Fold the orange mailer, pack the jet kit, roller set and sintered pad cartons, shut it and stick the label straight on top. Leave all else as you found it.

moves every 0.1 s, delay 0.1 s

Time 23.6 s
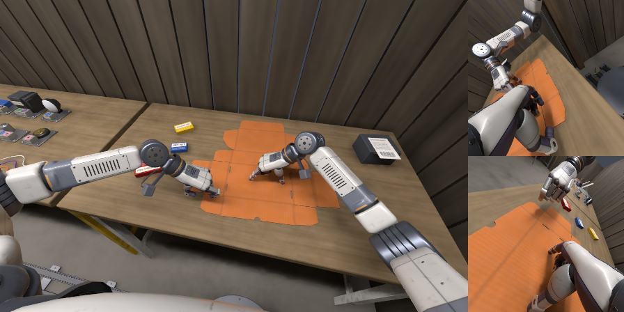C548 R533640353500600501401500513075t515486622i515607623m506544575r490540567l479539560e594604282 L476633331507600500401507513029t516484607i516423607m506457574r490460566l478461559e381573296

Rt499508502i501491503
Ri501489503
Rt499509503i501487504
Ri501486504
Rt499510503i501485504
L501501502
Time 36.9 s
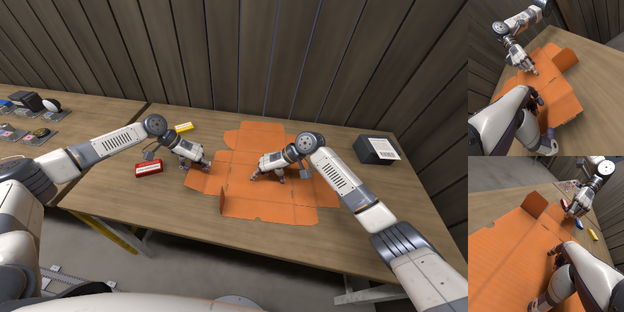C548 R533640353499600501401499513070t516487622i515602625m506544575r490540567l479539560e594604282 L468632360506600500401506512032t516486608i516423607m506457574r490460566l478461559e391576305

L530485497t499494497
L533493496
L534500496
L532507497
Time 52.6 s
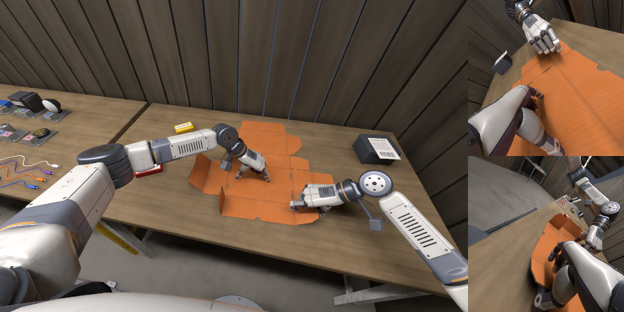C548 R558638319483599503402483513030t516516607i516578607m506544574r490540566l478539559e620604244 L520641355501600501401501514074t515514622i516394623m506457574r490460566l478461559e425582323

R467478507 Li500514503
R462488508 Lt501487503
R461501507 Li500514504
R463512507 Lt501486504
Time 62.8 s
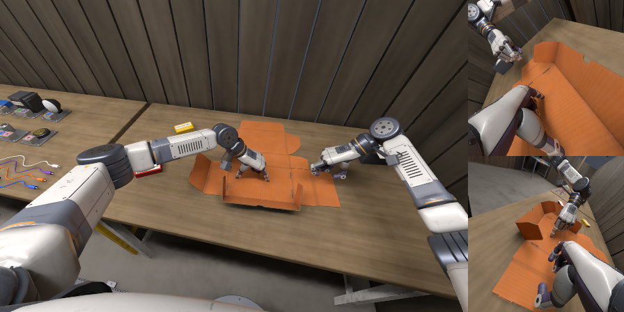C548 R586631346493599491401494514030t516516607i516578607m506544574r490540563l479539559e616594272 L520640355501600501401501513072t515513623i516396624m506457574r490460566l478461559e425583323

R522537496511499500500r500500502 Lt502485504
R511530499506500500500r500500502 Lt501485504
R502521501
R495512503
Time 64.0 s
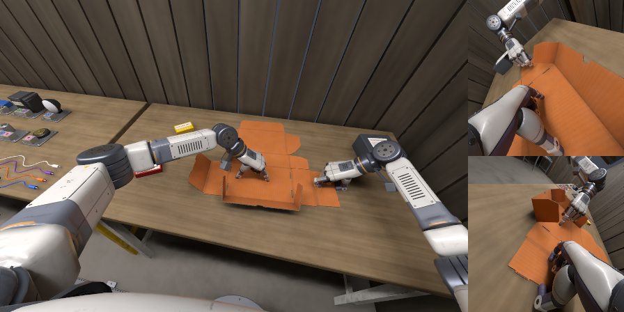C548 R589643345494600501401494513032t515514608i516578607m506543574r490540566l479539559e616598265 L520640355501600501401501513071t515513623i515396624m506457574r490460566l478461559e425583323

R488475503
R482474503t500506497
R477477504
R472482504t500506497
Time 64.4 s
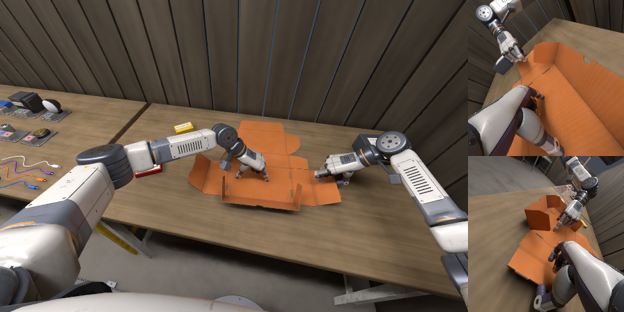C547 R584632346494600502401494513031t516514607i516578607m506543574r490540566l479539559e617595267 L520640356501600501401501513070t515512623i515397625m506457574r490460566l478461559e425583323

R469488505t500506497
R468494505t500504498 Lt502485504
R468501505
R469505506t500499500
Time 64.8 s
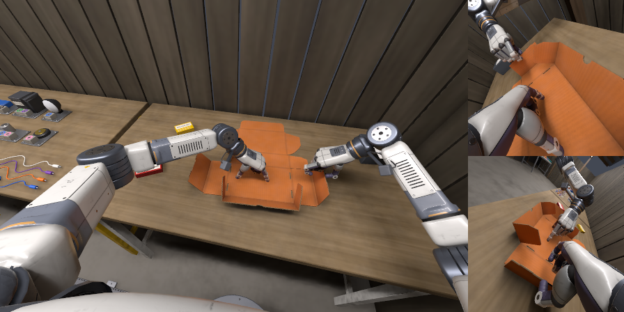C547 R572627347494600502401493513025t516520605i516578607m506543574r490540566l479539559e615596270 L520640355501600501401501513070t515512623i515397624m506457574r490460566l478461559e425583323

R472507505t500498500 Li502512503
R483505504t499497500 Lt502486504
R494501503t500497500 Lt502487503
R501490502t500497500
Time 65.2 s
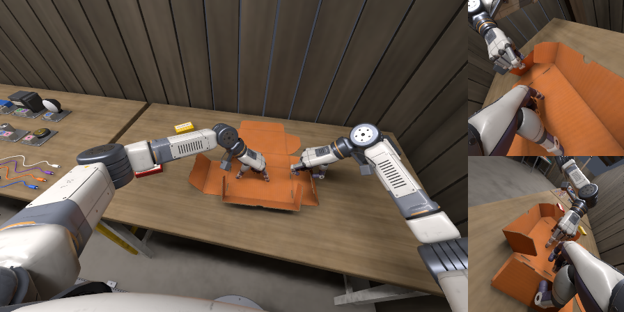C548 R565628348493600501401493513028t516518606i516578607m506543574r490540566l479539559e612598272 L520640355501600501401501513070t515511623i515397624m506457574r490460566l478461559e425583323

R504480501t500497500 Lt502488503
R506474501 Lt501489504
R506476501 Lt501490504
R504486502t500499500 Lt501491503
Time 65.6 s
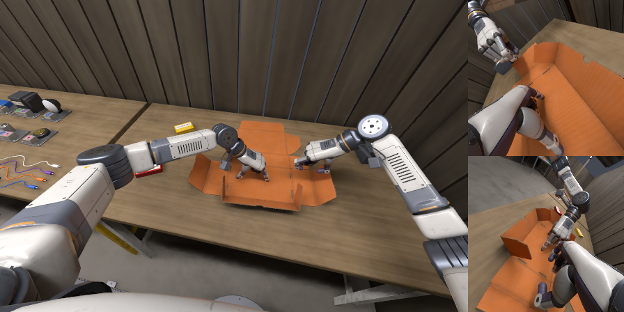C548 R566618348493600501401493513030t516516607i516578607m506543574r490540566l479539559e614594273 L520640355502600501401501513070t515512623i515397625m506457574r490460566l478461559e425583323

hold
Lt502491502
hold
hold
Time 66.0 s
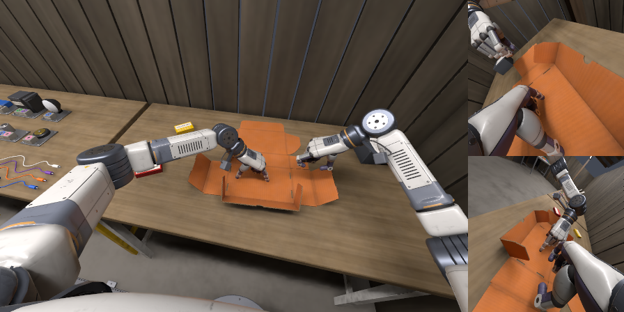C548 R567617348493600501401493513030t516516607i516578607m506543574r490540566l479539559e614594274 L520640355501600501401501513071t515513622i515398625m506457574r490460566l478461559e425583323

Lt502489503
hold
hold
hold
hold
hold
hold
Lt501488503
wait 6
Lt501489503
Lt501491502
Lt501492502
Rt500500501i500501502m500500501
Rt501496508i500507510m499501512r500500503l500500501 Lt501492502
Rt502487515i502517517m498511532r499502527l502497512
Rt499478515i503523514m498539547r496527551l499510538 Lt501492502
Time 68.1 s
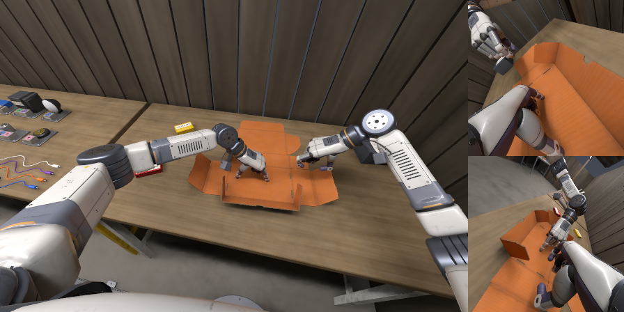C548 R567617348493600501401493513039t517511615i516586618m506544588r490539573l479538562e614594274 L520640355502600501401502513071t515514622i515398625m506457574r490460566l478461559e425583323

Rt498478509i504516507m498559538r496552551l493541547 Lt501493502
Rt499486502i504506501m499552518r498563528l491563531
R500501502t499494499i503503499m500525502r501536508l494552508 Lt501493501
Rt500497499m500510499r501517498l499527495 Lt501494501
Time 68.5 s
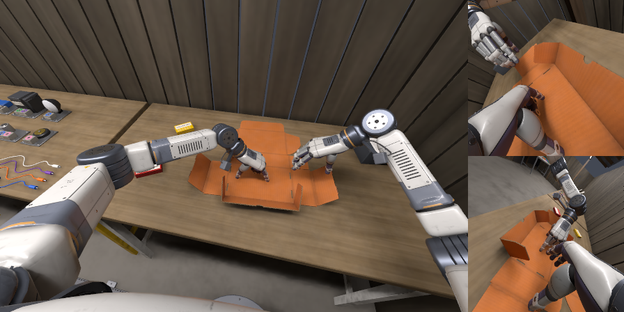C548 R567617348493600501401493513096t516490624i521602625m504603625r487599623l471593608e614594274 L520640355502600501401502513071t515514622i515398625m506457574r490460566l478461559e425583323

Rr500508498l500511494
hold
Ri500501500
R503499502500500501500
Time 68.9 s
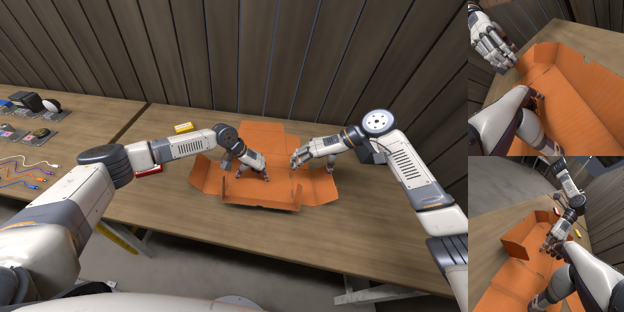C548 R567617348493600501401493513096t515488623i521605624m503606625r487606621l472601604e614594274 L520640355501600501401501513071t515514622i515398625m506457574r490460566l478461559e425583323

R513490502501501508500
R524484503502502514500
R530487502503502516500
R532495500503502517500
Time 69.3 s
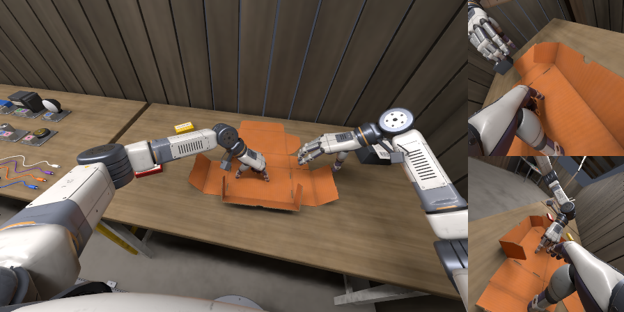C548 R575611348476597505404476514096t516488623i521606624m503606625r487607621l472601604e617594270 L520640355501600501401501513071t515514622i515398625m506457574r490460566l478461559e425583323

R530504499503502517500
R528511500502502517500 Li501511502
R520517501502502517500
R512520501503503516500
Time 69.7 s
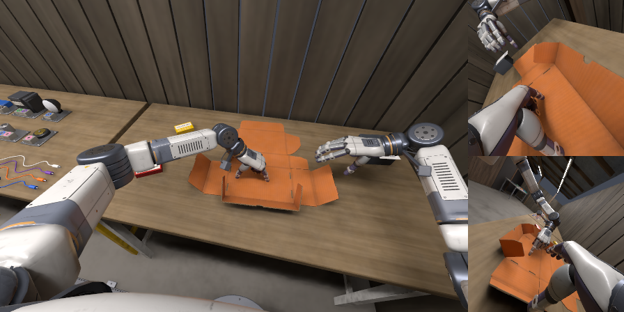C548 R585614348452587510414451515096t516488623i521606624m503606625r487607621l472601604e617598265 L520640355501600501401501513072t515514622i515397624m506457574r490460566l478461559e425583323

R504522502503503516500
R499523503502502516500
R496525503502502516500
R492525503502502514500
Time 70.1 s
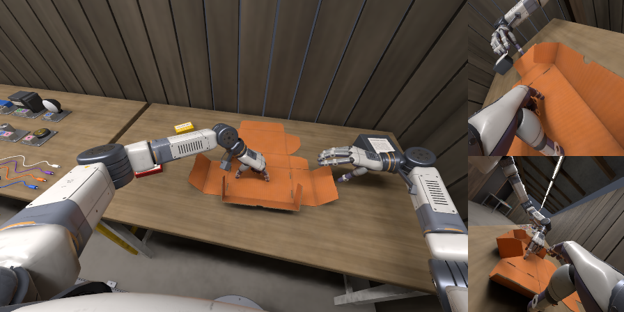C548 R585622348433572516429431516096t516488623i521606624m503606625r487607621l472601604e611604264 L520640355501600501401501513072t515514622i515397624m506457574r490460566l478461559e425583323

R478523505501501508500e486513500
R468518506e487512499 Le501502500
R474511505e491508499
R485505504500500500500
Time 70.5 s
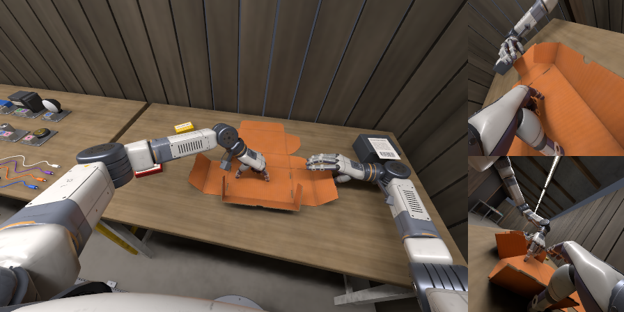C548 R574629349428567517435426515096t516488623i521606624m503606625r487607621l472601604e606609264 L520640355501600501401501513072t515514622i515397624m506457574r490460566l478461559e425582323

R491502503
R493501503t499500500l500503498
R496501503 Li502511503
R497499503t500503501
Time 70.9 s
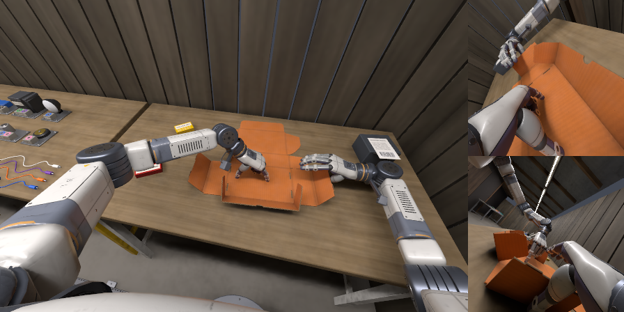C547 R571629350428567518435426515096t515485622i521606624m503606625r487607621l472601604e605610264 L520640355501600501401501513072t515514622i515397624m506457574r490460566l478461559e425582323

R497489502500499502500
R495478502500498503500t500505502
R492474503500497503500t500506502
R489475503500497503500t500507502
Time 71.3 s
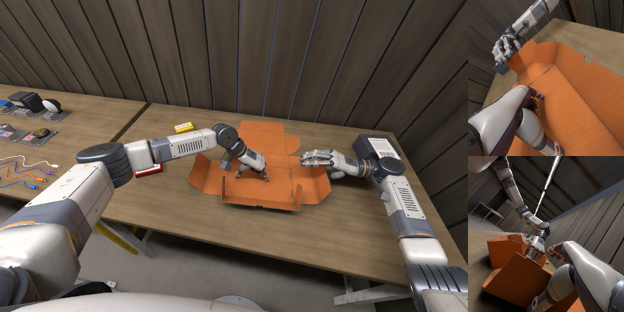C548 R569621350426565516436424514096t515484621i521606624m503606625r487607621l473601604e605609264 L520640355501600501401501513072t515514622i515397625m506457574r490460566l478461559e425582323

R485477503501497503500t501508503
R481480504501497503500t501508503
R478483505500497504500
R475487505500497504500t500506502
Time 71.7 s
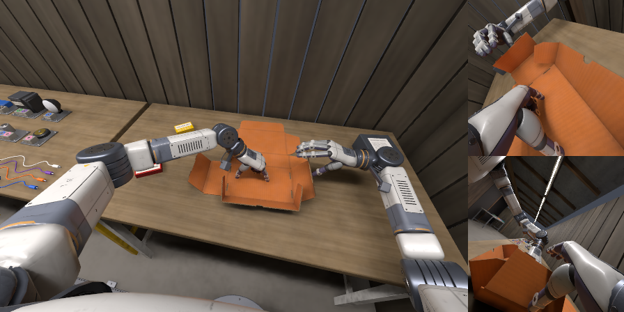C547 R561612350423562513439422510096t515489623i521606624m503606625r487607621l473601604e603609267 L520640355501600501401501513072t515514622i515397625m506457574r490460566l478461559e425582323

R473492505500497504500t500504501
R475495505500497503500e492503505
R486498504t501501500
R500502504
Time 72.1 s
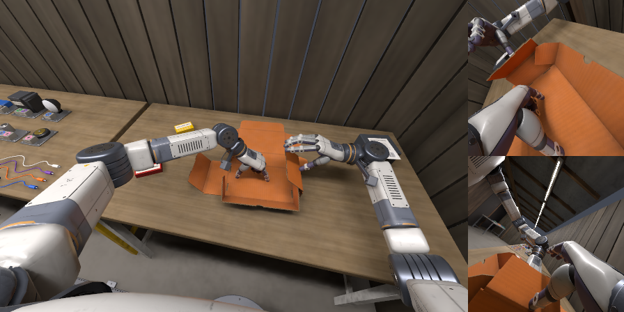C548 R552608351420559510441420507096t515491624i521606624m503606625r487607621l473601604e600610269 L520640355501600501401501513072t515514622i515397624m506457574r490460566l478461559e425582323

R521505506t501500500
R537508511500501500500t500499500
R538510516499502497500t499498499
R530511519498503494500t499498499
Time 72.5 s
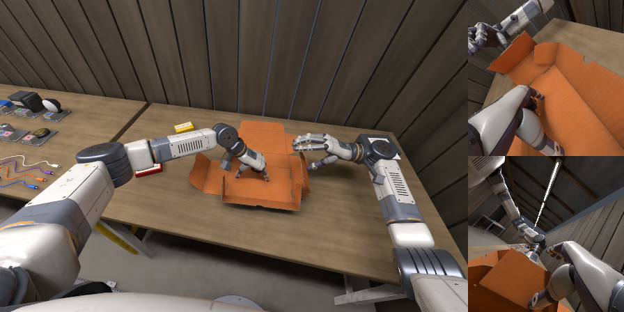C547 R563610355421561511440420509096t516490624i521606624m503606625r487607621l473601604e602606273 L520640355501600501401501513071t515514622i515397625m506457574r490460566l478461559e425582323

R520509522497504490500t499498499
R512507524497506486500
R508505525497507485500
R507506526496507485500
